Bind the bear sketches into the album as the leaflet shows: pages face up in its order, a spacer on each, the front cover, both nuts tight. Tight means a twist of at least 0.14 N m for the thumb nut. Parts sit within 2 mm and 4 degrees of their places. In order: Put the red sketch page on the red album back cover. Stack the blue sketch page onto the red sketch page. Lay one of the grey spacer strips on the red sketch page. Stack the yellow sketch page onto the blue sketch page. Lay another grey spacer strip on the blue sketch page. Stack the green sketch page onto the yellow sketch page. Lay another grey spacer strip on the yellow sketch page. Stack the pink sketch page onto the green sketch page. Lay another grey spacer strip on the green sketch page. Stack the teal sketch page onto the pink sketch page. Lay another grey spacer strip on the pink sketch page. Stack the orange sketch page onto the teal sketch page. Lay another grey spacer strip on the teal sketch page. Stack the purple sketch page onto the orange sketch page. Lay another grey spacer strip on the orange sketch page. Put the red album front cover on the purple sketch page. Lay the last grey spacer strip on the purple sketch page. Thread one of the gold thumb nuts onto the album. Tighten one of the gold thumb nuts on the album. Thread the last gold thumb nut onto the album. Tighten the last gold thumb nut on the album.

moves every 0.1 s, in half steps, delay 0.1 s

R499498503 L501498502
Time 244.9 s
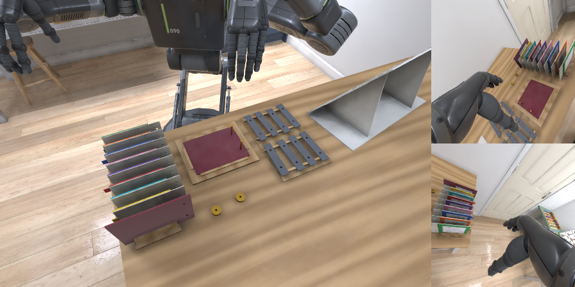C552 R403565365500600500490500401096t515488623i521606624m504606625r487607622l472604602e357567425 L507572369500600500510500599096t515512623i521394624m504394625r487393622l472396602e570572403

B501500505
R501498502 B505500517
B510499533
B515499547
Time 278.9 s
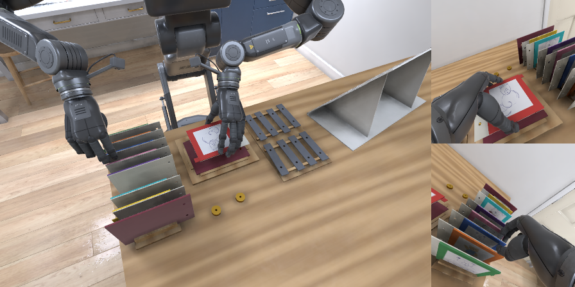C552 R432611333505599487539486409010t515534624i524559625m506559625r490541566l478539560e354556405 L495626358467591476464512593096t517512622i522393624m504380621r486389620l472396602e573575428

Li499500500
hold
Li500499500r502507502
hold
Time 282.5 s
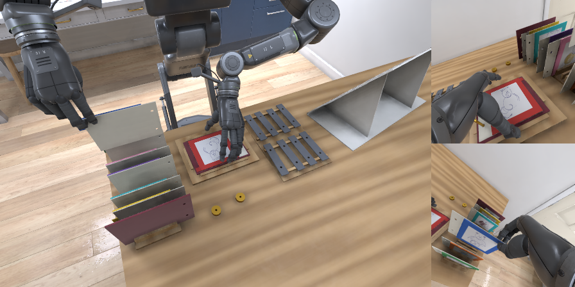C552 R432578333500600500540500408000t515540624i524554625m505554625r490542556l478542551e358546398 L495631358467591475464512593096t518525616i521380616m504374614r487378612l472384594e572578430

R501486502 L499452503i500497497m500502500l499496496
L501456502m500502500e508476490
L501464502t499501499
L501480502
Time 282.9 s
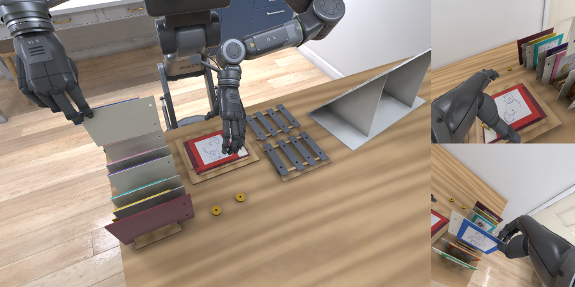C552 R432577333500600500540500408000t515540624i524554625m505554625r490542556l478542551e358546398 L495623358466591475464512593096t515529613i521377613m504377614r487377611l472382591e573573428

hold
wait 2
Lt500499501i500501501
Lt500496503i501505504m500503502r500509504l499500500
Lt502492506i502511508m501508506r500541506l501520512
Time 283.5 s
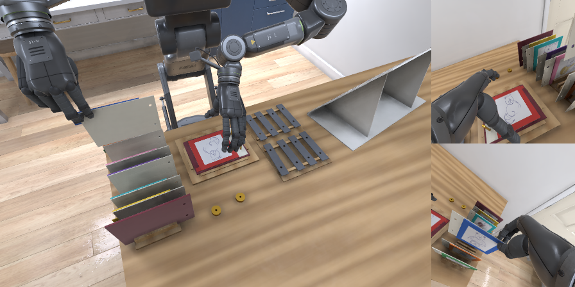C552 R432577333500600500540500408000t515540624i524554625m505554625r490542556l478542551e358545398 L495622358466591475464512593096t515528614i522379615m504378615r487379612l471382591e573573428

Lt501488508i502513509m502513509r502575481l505557511
Lt500487507i501513507m502513508r503567456l507573482
Lt501491504i500507503m501509505r504534454l506552456
Lt499496501i500503501l504519461
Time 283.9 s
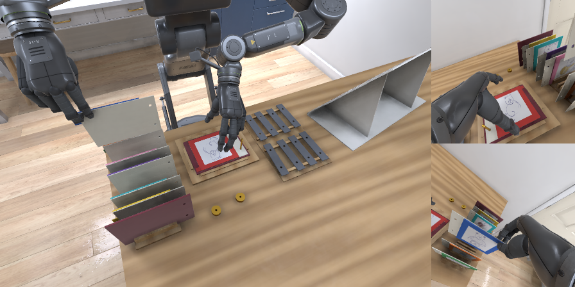C552 R432577333500600500540500408000t515540624i524554625m505554625r490542556l478542551e358545398 L495622358466591475464512593096t516513623i523394624m506392625r490459575l478460578e573573428

Lt499499500r500501492l501502485
Lt499500500l500500496
Rt502523490i497487495r500501500 Lr500500498l500500498
hold
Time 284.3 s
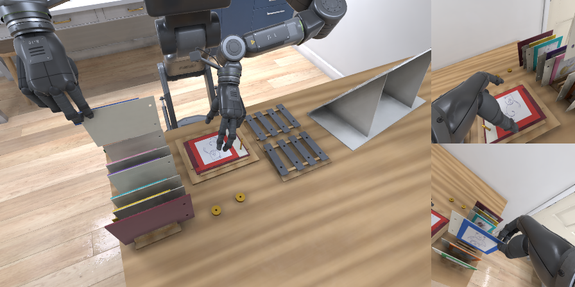C552 R432577333500600500540500408000t514540624i524554625m505554625r490542556l478542551e358545398 L495622358466591475464512593096t515513623i523398625m506394625r490460567l478461561e573573428

Ll501500499
Lt500497501i501499500
R502496503504502500500 L506496501499504498500t500489501i501504500m500506500l500500499
R505496504512508500500 L513496499498510497500t500484501i500510500m500512500
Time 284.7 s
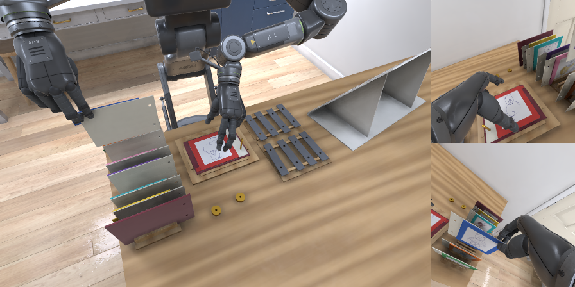C552 R432577333500600501539501408000t514540624i523554625m505554625r490543556l478542551e358545398 L495622358467591476465512593096t515508624i524399626m506395625r490460566l479461560e574573428

R508498505519514500500 L521496496500518496500t500487500i500511500m500512500
R508498505525518499500 L528498496500524493500t500489500i500510500m500512500
R509498506531520497500 L536496494498532489500t500488500i500511500m500512500
R509498506534522498500 L540498492497540488500t500486500i500510500m500512500e535452514
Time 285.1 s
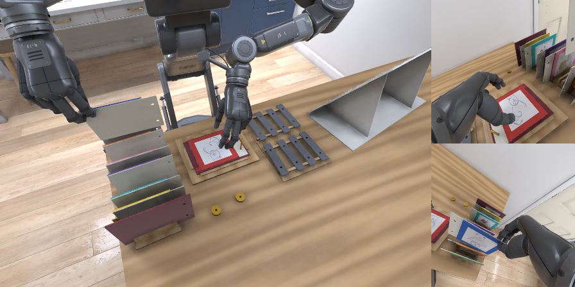C552 R433577334503598519528517405000t514540624i523554625m505554625r490543556l478542551e363545393 L501622356468593481483514597062t515491624i524414626m506412625r490460566l478461560e579568431

R507500507537524498500 L545496489497542488500t500488500i500510500m500512500e532442510
R507502507537524498500 L546496490499544487500t500490500i500511500m500512500
R507506507537524498500 L547496492499544487500t500501500i500504500m500505500
R508508509536524497500 L546494490497544488500t500496499i500504499m500503499r500500499
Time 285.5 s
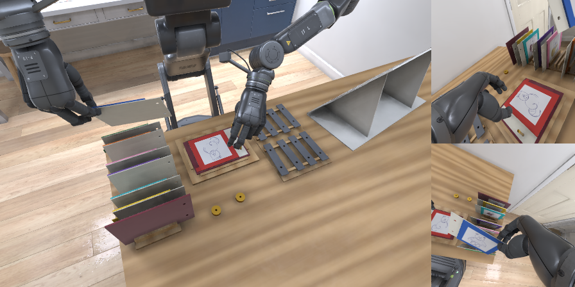C552 R435578336510589544512542410000t514540624i523554625m505554625r490543556l478542551e370545388 L510622354473596489516516597037t515479624i524426626m506426625r490460566l478461560e585555432

R507508507529520498500 L540494492498536489500t500499500i500504500m500503500r500499500
R504506507521514499500 L529494494497526492500t500497500i500505500m500505500r500500501
R503504505514510500500 L519498500500520496500t500497500i500502500m500502500r500500501
R503504505513508499500 L514500500500518496500t501487497i499506498m500506498r500500498l501499498e470428471
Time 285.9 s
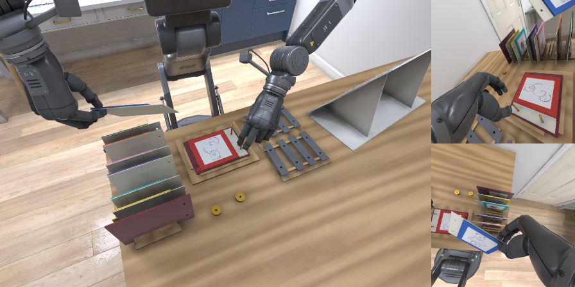C552 R436580338517580557502557418000t514540624i523554625m505554625r490543556l478542551e373545385 L517622352476597493538515591031t515476624i524431625m506430625r490460566l478461559e584541429

R503504505513508499500e508504495 L508500502501518497500t500498500i500502500m500501500r500500499l501500500e437402452
R502506503512508500500 L517496497500514496500t500503501i500499501m500499501l500500501e419394449
R500504504512508500500 L524488490496510493500m500498501r500500501e448434473
R503506505512508500500 L520494497499512494500i500499500e480478491
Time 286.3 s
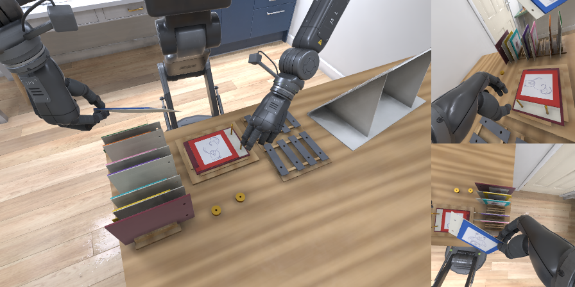C552 R437581338522575563498565424000t514540624i523554625m505554625r490543556l478542551e375546384 L520620351479598494548516586028t515474624i523431626m506431625r490460566l479461560e572523421

R506504506509506499500 L515500502501512497500e498504497
R506502506509506499500 L515498502501512497500e502506499
R502504503509506499500 L514500500500512496500e503506501
R500506504511506498500 L512500500500512496500e499504498
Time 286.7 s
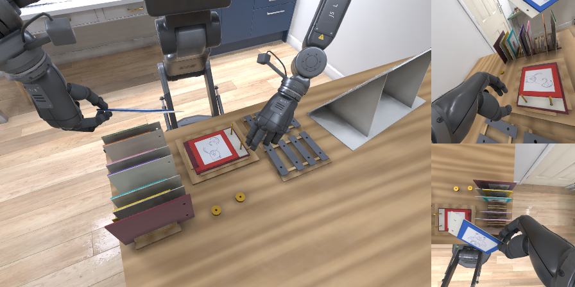C552 R438582339525570567495570429000t514540624i523554625m505554625r490543556l478542551e376547383 L524621351481598496556514581029t515475625i523431625m506431625r490460566l478461560e573524421

R500506504513508499500 L515498498500516496500e498506497
R504516507523516500500 L528498496499528491500e496510493
R508526509532522499500 L542498492499538487500e494510494
R508530509534522498500 L547496492499544487500e494520490
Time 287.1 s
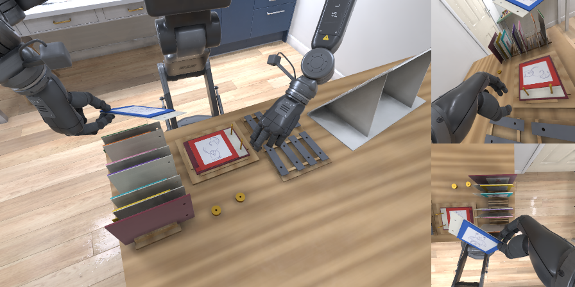C552 R439586340534558574489581443000t514540624i523554625m505554625r490543556l478542551e379549382 L530621349487599498572510569029t515475625i523431625m506431625r490460566l478461560e572525421

R506530510534522498500 L545498493497544488500e499530491
R505526511529520498500e513512494 L542502492497540488500e500538493
R504522510525518499500t502523490i497487494e512516497 L538510493498536489500e500546493
R503514508519514500500 L524524497500524493500e497554492
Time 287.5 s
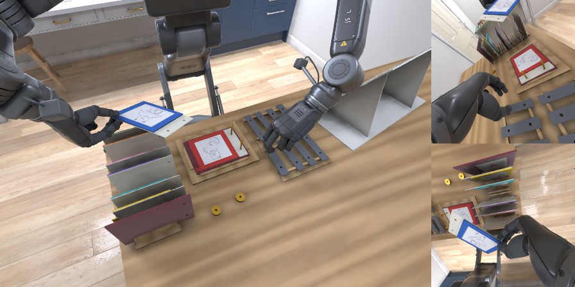C552 R440591342546540579483592464000t514540624i523554625m505554625r490543556l478542551e382552381 L539622347496600500590504544029t515475625i523431625m506431625r490460566l478461560e572533419

R503510508513508499500 L513532499500512496500e497546495
R503504505506504499500 L506522501499504498500e499528498
R502500503
R499496503500500500500
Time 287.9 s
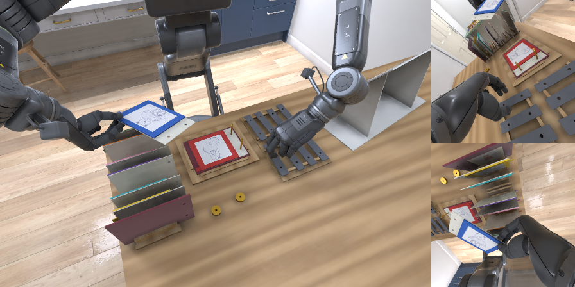C552 R440593342550534580482594471000t514540624i523554625m505554625r490543556l478542551e382554381 L540627347498600500592502539029t515475625i523431625m506431625r490460566l478461560e572539419

hold
L499502503
L497518502500506500500
L493532500500512500500e488546496
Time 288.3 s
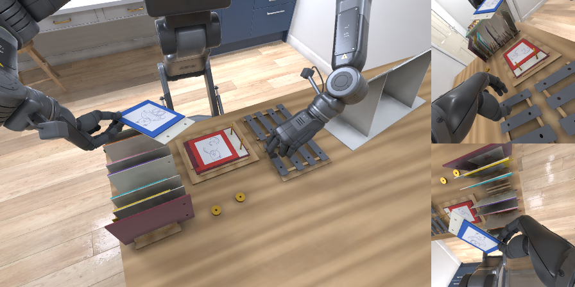C552 R440593342550534580482594471000t514540624i523554625m505554625r490543556l478542551e383554381 L540628347498600500593502538029t515475625i523431625m506431625r490460566l478461560e571540418

L493534500500510500500e491552496
R502498503 L498530501500506500500e493544500
L499526503e494536501
L500520504
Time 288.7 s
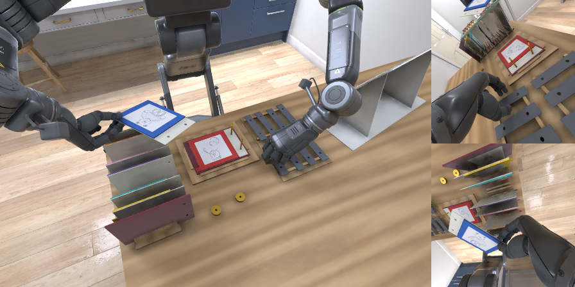C552 R440593342550534580482594471000t514540624i523554625m505554625r490543556l478542551e383554381 L539635346498600500595502532029t515475625i523431625m506431625r490460566l478461560e570550418

L502510503
L501502502
Lt499500500
hold
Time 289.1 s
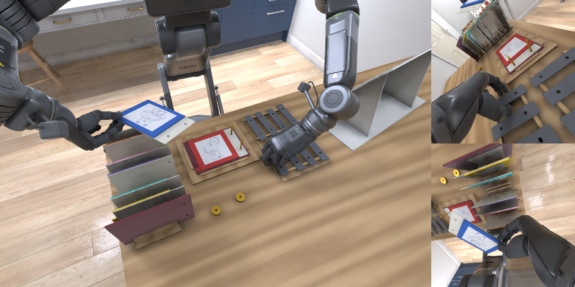C552 R440593342550534580482594471000t514540624i523554625m505554625r490543556l478542551e383554381 L539637346498600500595502532029t516475624i523431625m506431625r490460566l478461560e570551418

Lt499496500i500503500m500503500
Lt499495500i500505500m500505500
L499500503498500501500t499494500i500505500m500505500
L499500503t500497500i500502500m500502500
Lt500494498i500502499m500501499l501500499
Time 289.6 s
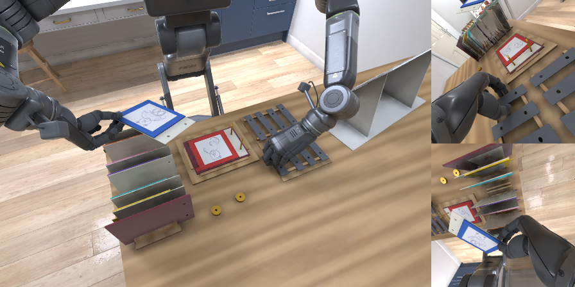C552 R440593342550534580482594471000t514540624i523554625m505554625r490543556l478542551e383554381 L539637346498600500595502533023t515473625i524436626m506435625r490460566l478461560e570551418

Lt501489497i500504499m500503499r500500497l501500497
Lt501486496i499506498m500505498
Lr500500497l501500497
Li499507498m500506498r500500497l501500497
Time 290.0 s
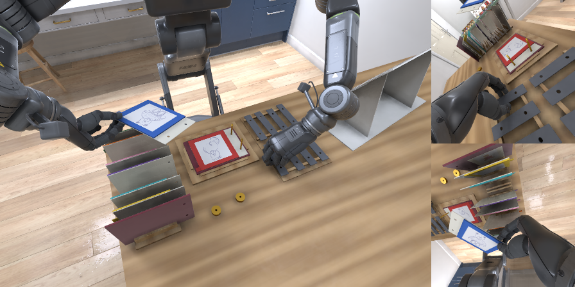C552 R440593342550534580482594471000t514540624i523554625m505554625r490543556l478542551e383554381 L539637346498600499595502532020t515471624i524436625m506436625r490460563l479461557e570551418

Lr500500497
Lr500500497l500500498
Ll501501500
hold
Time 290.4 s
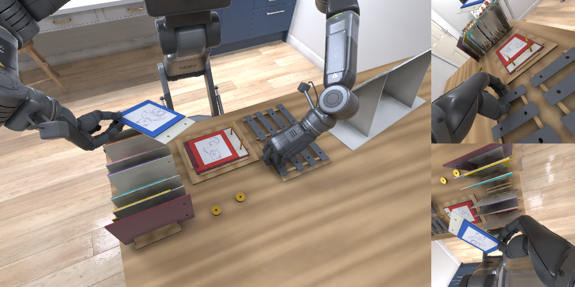C552 R440593342550534580482594471000t514540624i523554625m505554625r490543556l478542551e383554381 L539637346498600499595502532020t515471624i524437625m506436625r491460560l480462555e570551418

hold
Ll501501501
hold
hold
Rt501523491i497486494
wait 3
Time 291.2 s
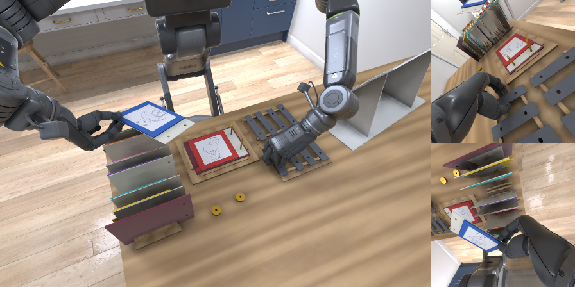C552 R440593342550534580482594471000t513539624i522553625m505554624r490543556l478542551e383554381 L539637346498600499595502532020t515471624i524437625m506436625r491460560l480462555e570551418

L501478502
L501456502
L499434506
L490432514500498500500
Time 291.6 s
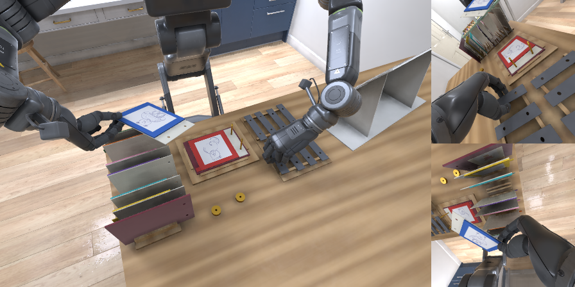C552 R440593342550534580482594471000t513540624i521553625m505554624r490543556l478542551e383554381 L539631346498600499595502533020t515471624i524437625m506436625r491460560l480462555e572545419

L473446529e528454522
L457468544500496500500e528466522
L447484552500494500500e521466518
L444494554500494500500e510462513
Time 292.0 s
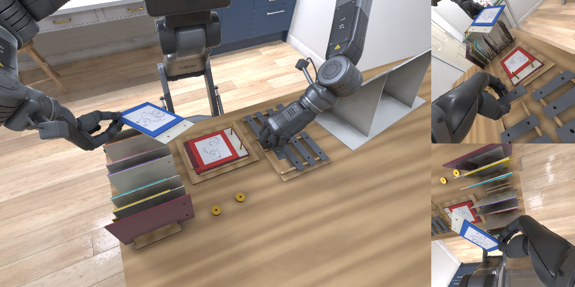C552 R440593342550534580482594471000t513539624i521553625m505554624r490543556l478542551e383554381 L532622353498600499594502535020t515471624i524437625m506436625r491460560l480462555e578535423

L446500553501496502500
L448498549501496502500
L457500541500496500500
L470500531
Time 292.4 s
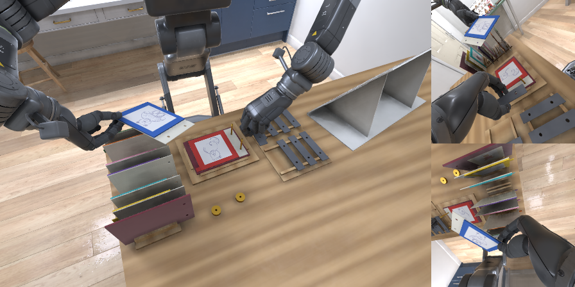C552 R440593342550534580482594471000t513539624i521553625m505554624r490543556l478542551e383554381 L521622363498600500592502538020t515471624i524437625m506436625r491460560l480462555e578529424

L485498517
L495498508501500502500
hold
hold
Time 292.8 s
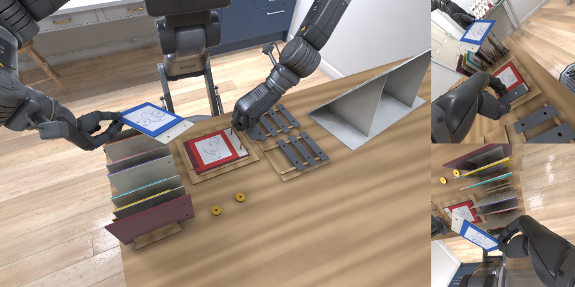C552 R440593342550534580482594471000t513539624i521553625m505554624r490543556l478542551e383554381 L518622366498600500592502539020t515471624i524437625m506436625r491460560l480462555e578528424

L488502496500498500500
L475506490
L470506486500498500500
L474506488498498501500
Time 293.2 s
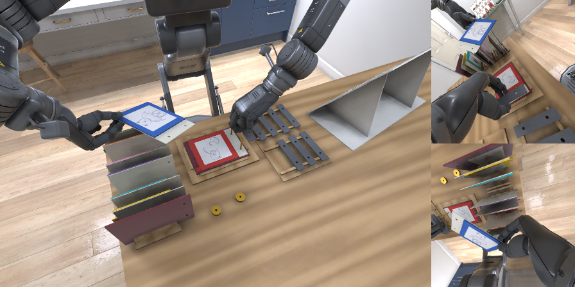C552 R440593342550534580482594471000t513539624i521553625m505554624r490543556l478542551e383554381 L514623364498600500592502540019t515471624i524437625m506436625r491460560l480462555e574529421

L484508493
L496508500
L501504502
L502502503
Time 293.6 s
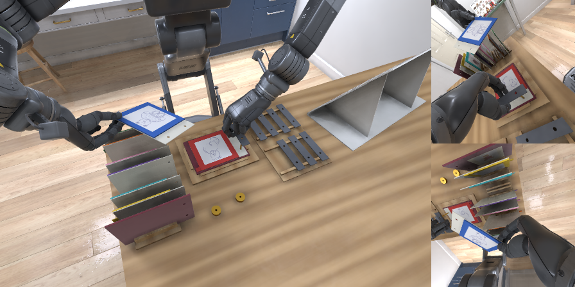C552 R440593342550534580482594471000t513539624i521553625m505554624r490543556l478542551e383554381 L511625363498600499591503541019t515471624i524437625m506436625r491460560l480462555e572530420

hold
hold
Rt501524489i499487494m500491496
hold
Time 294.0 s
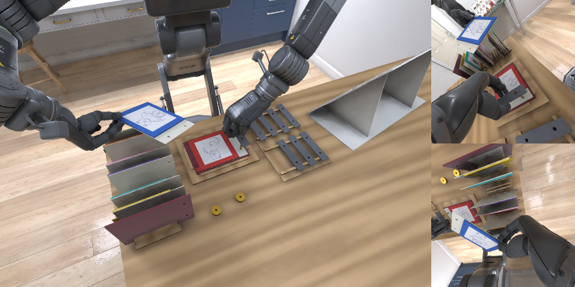C552 R440593342550534580482594471000t513540624i521553625m505554624r490543556l478542551e383554381 L511625363497600499591503541019t515471624i524437625m506436625r491460560l480462555e573531420

hold
L502496503498500501500
L500494504496500500500
L498496504
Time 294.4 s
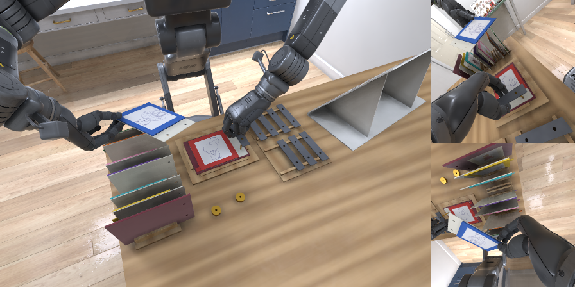C552 R440593342550534580482594471000t513540624i523553625m506554625r490543556l478542551e383554381 L511625363497600499591503541019t515471624i524437625m506436625r491460560l480462555e573530420

hold
L502500503
hold
L504498502
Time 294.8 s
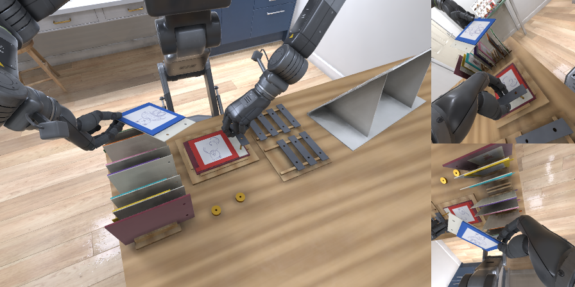C552 R440593342550534580482594471000t513540624i523553625m506554625r490543556l478542551e383554381 L511625363497600497591503540019t515471624i524436625m506436625r491460560l480462555e573530420

L503498501
L502498499
L500498500
L499498503
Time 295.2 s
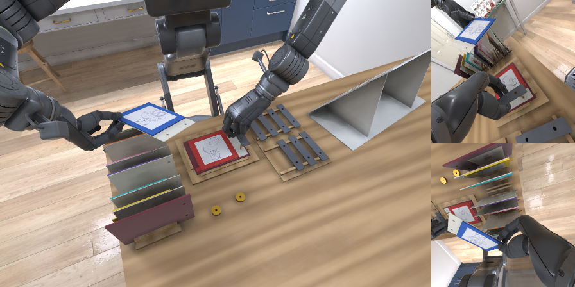C552 R440593342550534580482594471000t513540624i523553625m506554625r490543556l478542551e383554381 L511625363497600497591503540019t515471624i524436625m506436625r491460560l480462555e573530420

L498498504
L500498504
hold
Rt502523490i498488495m500490495
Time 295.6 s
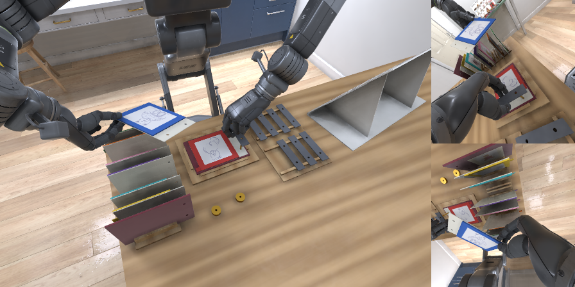C552 R440593342550534580482594471000t513540624i523553625m506554625r490543556l478542551e383554381 L511625363497600498591503540019t515471624i524436625m506436625r491460560l480462555e573530420

hold
L501498502
hold
hold
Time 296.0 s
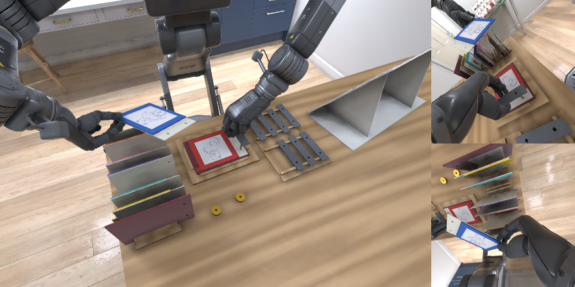C552 R440593342550534580482594471000t514540624i524553625m507554625r490543556l478542551e383554381 L511625363497600497591503540019t515471624i524436625m506436625r491460560l480462555e573530420

L501500502
hold
L501500502501498502500
Rt503524490i497489495
L502498503
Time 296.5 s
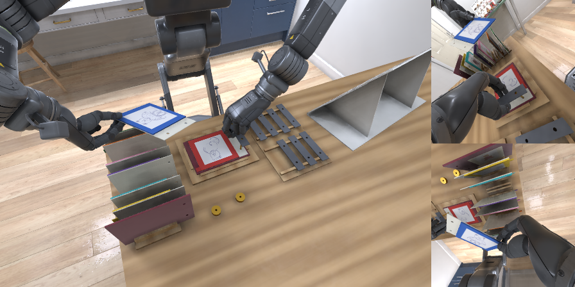C552 R440593342550534580482594471000t514540624i524553625m507554625r490543556l478542551e383554381 L511626363497600498591504541019t515471624i524436625m506436625r491460560l480462555e573531420

hold
hold
L501502502
L501506502498500501500
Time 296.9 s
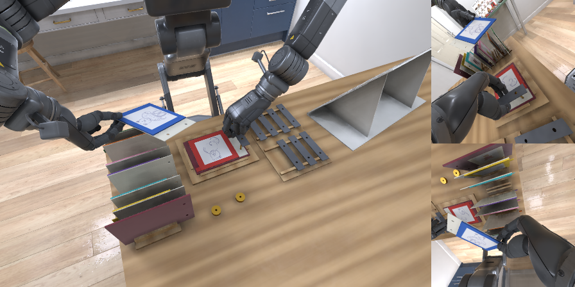C552 R440593342550534580482594471000t514539624i524553625m507554625r490543556l478542551e383554381 L511626363497600498591504541019t515471624i524436625m506436625r491460560l480462555e573531420

hold
L502502503
L502500503
hold
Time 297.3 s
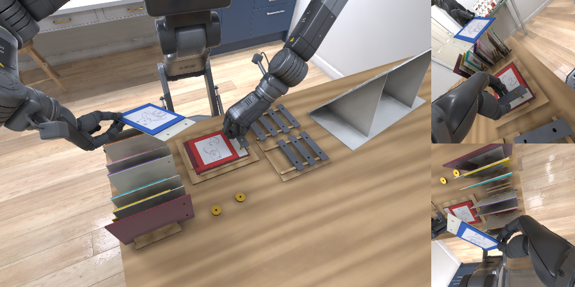C552 R440593342550534580482594471000t514539624i524553625m507554625r490543556l478542551e383554381 L511627363496600497591504541019t515471624i524436625m506436625r491460560l480462555e574532420

L501498502
L500498500
hold
L500498504
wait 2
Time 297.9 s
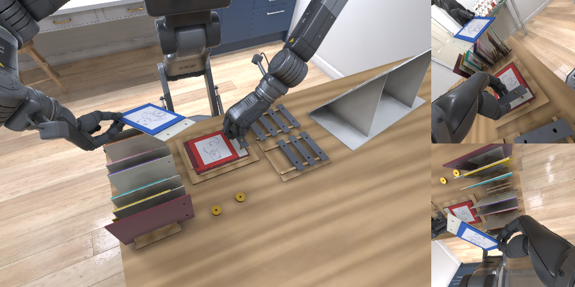C552 R440593342550534580482594471000t514539624i524553625m507554625r490543556l478542551e383554381 L511627363496600497591504541019t515471624i524436625m506436625r491460560l480462555e573532420

L504498502
hold
L501500502
Rt504524489m498489494
hold
